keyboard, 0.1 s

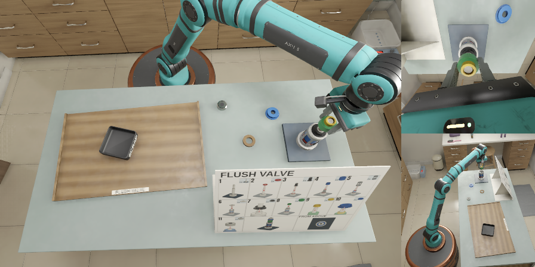R 367 630 277, 0 100 0, -24 0 97, 44. Base. Camera 1688, -3 93 37, 100 3 0

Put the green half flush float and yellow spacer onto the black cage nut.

> f7 x10
